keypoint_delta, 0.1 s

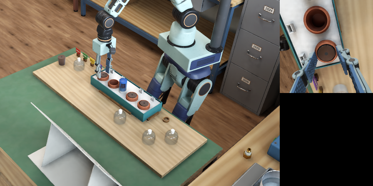R -79 1129 1535, 0 100 0, -70 0 -72, 48. Base. Camera 1230, 5 63 77, 100 -9 0

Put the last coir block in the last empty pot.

R495486503 B500500500
